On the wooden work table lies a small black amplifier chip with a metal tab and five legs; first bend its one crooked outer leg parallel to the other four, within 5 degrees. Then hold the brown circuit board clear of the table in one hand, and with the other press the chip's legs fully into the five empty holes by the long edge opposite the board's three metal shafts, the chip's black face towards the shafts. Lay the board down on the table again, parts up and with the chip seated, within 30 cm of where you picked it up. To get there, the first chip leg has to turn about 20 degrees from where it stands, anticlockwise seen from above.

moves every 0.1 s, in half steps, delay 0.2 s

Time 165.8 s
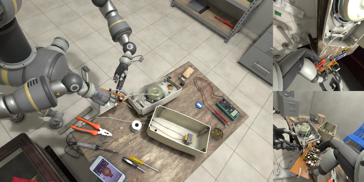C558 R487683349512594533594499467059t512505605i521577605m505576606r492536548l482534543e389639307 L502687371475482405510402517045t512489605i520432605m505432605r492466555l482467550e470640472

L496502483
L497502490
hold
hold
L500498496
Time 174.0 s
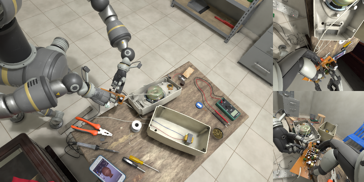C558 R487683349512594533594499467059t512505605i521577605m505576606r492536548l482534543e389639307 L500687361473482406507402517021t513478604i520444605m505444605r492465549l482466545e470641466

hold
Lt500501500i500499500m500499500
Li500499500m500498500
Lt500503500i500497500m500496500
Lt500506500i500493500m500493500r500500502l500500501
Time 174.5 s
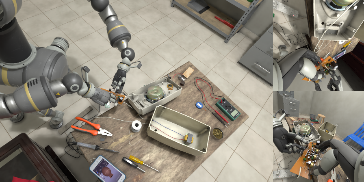C558 R487683349512594533594499467059t512505605i521577605m505576606r492536548l482534543e389639307 L500687361473482406507402517025t513480604i520442605m505442605r492465549l482466545e470641466

Lt500506500i500493500m500494500r500502503l500500502
Lt500505500m500496500l500500503
Lr500501503
hold
Ll500500501
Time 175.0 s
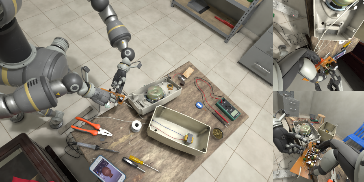C558 R487683349512594533594499467059t512505605i521577605m505576606r492536548l482534543e389639307 L500687361473482406507402517039t512487604i520435605m505435605r492467554l482466548e470641466

Lr500500501l500500501
Lr500500501
Ll501501501
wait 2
L503500499500500504500
L503500497501502509500
L507500494504502512500
L508502495505502515500
L508500495504504517500
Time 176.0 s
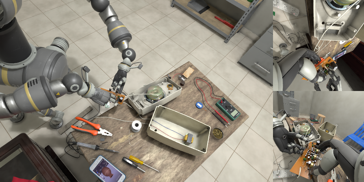C558 R487683349512594533594499467059t512505605i521577605m505576606r492536548l482534543e389639307 L501687360473481406513402516040t512487604i520435605m505435605r492467555l482467550e471640463

L508498495503504514500
L506498496504502512500
L503498497
L502498501501500503500
L502498501
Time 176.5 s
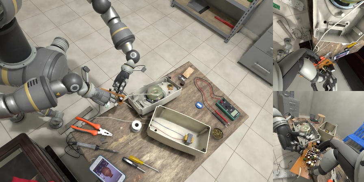C558 R487683349512594533594499467059t512505605i521577605m505576606r492536548l482534543e389639307 L502687359473481406525404512040t512487604i520435605m505435605r492467555l482467550e473638459

L502498501
L500498500
hold
hold
hold
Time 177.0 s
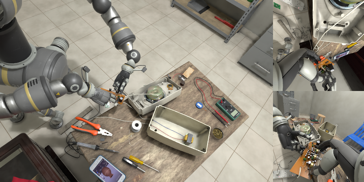C558 R487683349512594533594499467059t512505605i521577605m505576606r492536548l482534543e389639307 L503687359473481405525404512040t512487604i520435605m505435605r492467555l482467550e473638459

hold
L500498500
hold
L500496500
hold
L500498500
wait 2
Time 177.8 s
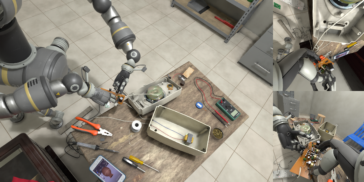C558 R487683349512594533594499467059t512505605i521577605m505576606r492536548l482534543e389639307 L502686359473482405525404512040t512487604i520435605m505435605r492467555l482467550e474638459

hold
L500498500
hold
L500498500
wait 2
L500504500
L500506500
L500508504
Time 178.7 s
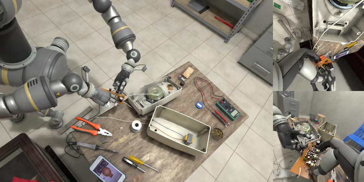C558 R487683349512594533594499467059t512505605i521577605m505576606r492536548l482534543e389639307 L503686359473482405525404512040t512487604i520435605m505435605r492467555l482467550e474638459

L503510510
L506510524
R500500500502502501500 L508506535
R501504498503508499500 L504500546
R501510496503516497500 L494492555
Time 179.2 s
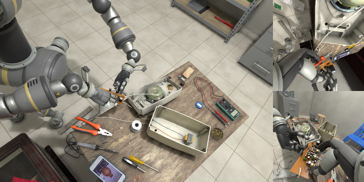C558 R487683349512594533594500467059t512505605i521577605m505576606r492536548l482534543e389639307 L504688363473482405525404512040t512487604i520435605m505435605r492467555l482467550e473639462

R504516495504526495500 L484478571
R507520494505534493500 L478468582e492482597
R507522492507536494500 L478468575
R509522493507536494500 L480472559499502502500
R509524493507536494500 L485480539
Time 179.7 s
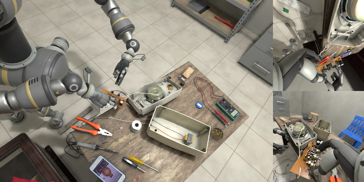C558 R489687348523592533585498447059t512505605i521577605m505576606r492536548l482534543e384647320 L500683381473482405525404511040t512487604i520435605m505435605r492467555l482467550e471635483

R508522495507536492500 L493486525
R507522492505538491500e492528572 L495494513
R507522494505538493500
R508524495507536494500
R508526495507532494500
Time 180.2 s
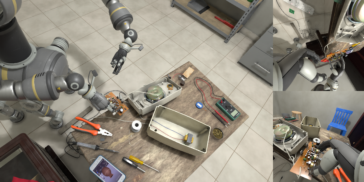C558 R492693346539588528561497421059t512505605i521577605m505575606r492536548l482534543e382655339 L497679389473481406526404511040t512487604i520435605m505435605r492467555l482467550e469634490

R509536493504526495500e513510539
R512546492503518497500e520506510
R514548492501510498500e520504497
R511544493e519502490
R508532495e512500490
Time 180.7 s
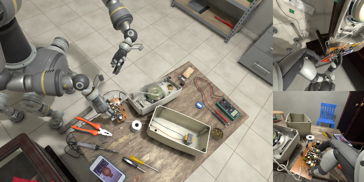C558 R495703344549585521541499409059t512505605i521577605m505575606r492536548l482534543e385658348 L497679389473481406526404512040t512487604i520435605m505435605r492467555l482467550e469634490

R504520495 L500500500
R501510498
hold
hold
hold
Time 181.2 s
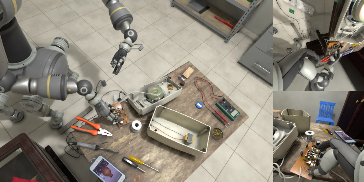C558 R496709343549585520540499408059t512505605i521577605m505575606r492536548l482534543e388658347 L498679389473481406526404512040t512487604i520435605m505435605r492467555l482467550e469634490

R502502501
R502506501
R502508501
R501508498
R501506498
R500504500
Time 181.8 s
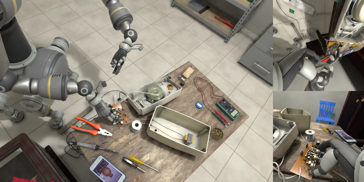C558 R497711343549585520540499408059t512505605i521577605m505575606r492536548l482534543e388658348 L498679389473481406526404512040t512487604i520435605m505435605r492467555l482467550e469634490

hold
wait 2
R500502500
hold
hold
R500502500
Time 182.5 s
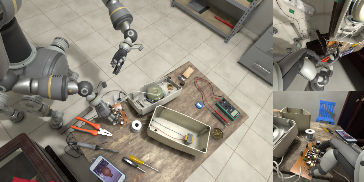C558 R497712343549585520540499408059t511505605i521577605m505576606r492536548l482534543e388658348 L498679389473481406526404512040t512487604i520435605m505435605r492467555l482467550e469634490

R500504500
hold
Rr500501499l500501499
Rt503525497i498488500m499488498r500500501l500500501
Rt502506501i498498501m499498500r500497503l501498502
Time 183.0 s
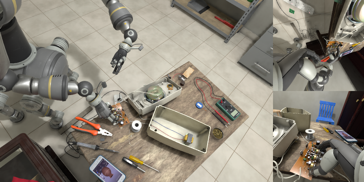C558 R497712343549585520540498408059t511505604i521577605m506576606r492536547l482534543e388658348 L497679389473481406526404512040t512487604i520435605m505435605r492467555l482467550e469634490

Rt502493500i498504500m500506499r500497506l501498505
Rt502492500i499505500m500507500r500499506l500499505
Rt501492500i499504500m500506500l500500504
Rt500496500i500503500m500505500r500501503
R501500498t500500499i499500500l500500501
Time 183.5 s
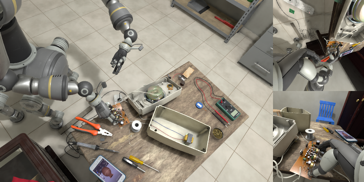C558 R497712343549585520540498408071t513498605i520582605m505581605r492533554l482533548e388658348 L497679389473481406526404512040t512487604i520435605m505435605r492467555l482467550e469634490

Rt500501500i500499500
hold
Rm500501499
Ri500499500
hold
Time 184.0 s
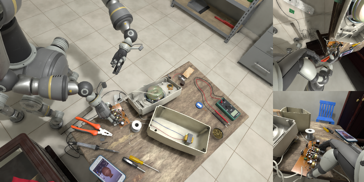C558 R497712343549585520540499408075t513496605i520583605m505583605r492534556l482533550e389658348 L497679389473481406526404512040t512487604i520435605m505435605r492467555l482467550e469634490

Ri500499500
R500494500
R500486500m500500501
R496472500m500499501
R492456499
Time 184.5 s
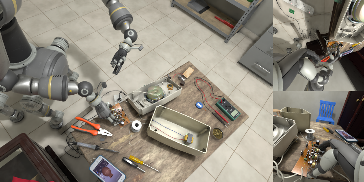C558 R497711343549585520540499408074t513496605i520582605m505584605r492534556l482533550e388658348 L498679389473481406526404512040t512487604i520435605m505435605r492467555l482467550e469634490

R484438498m500499500e475492480
R475426499m500499500e468488477
R470428501e466488481
R470438501
R477456500
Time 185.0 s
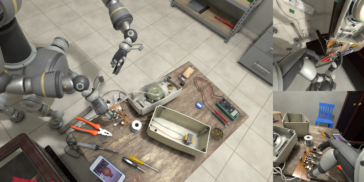C558 R492696342549585520540499408074t513496605i520582605m505582605r492534556l482533550e382656344 L498679389473481406526404512040t512487604i520435605m505435605r492467555l482467550e469634490

R487470500
R494486500
hold
hold
hold
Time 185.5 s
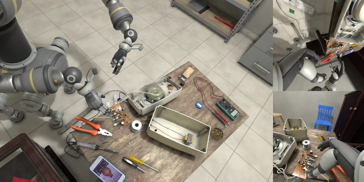C558 R488687342549585520540499408074t513496605i520582605m505582605r492534556l482533550e378655343 L497679389473481406526404512040t512487604i520435605m505435605r492467555l482467550e469634490

R500500500
hold
hold
hold
hold
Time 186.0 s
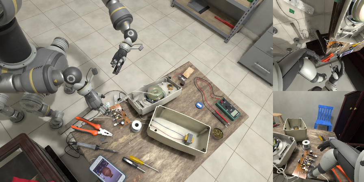C558 R488687342549585520540499408074t513496605i520582605m505582605r492534556l482533550e378655343 L498679389473481406526404512040t512487604i520435605m505435605r492467555l482467550e469634490

hold
hold
hold
hold
hold
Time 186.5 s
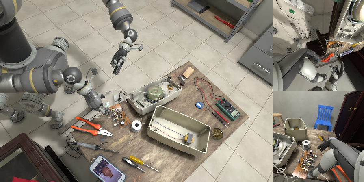C558 R488687342549585520540499408074t513496605i520582605m505582605r492534556l482533550e378655343 L498679389473481406526404512040t512487604i520435605m505435605r492467555l482467550e469634490

done
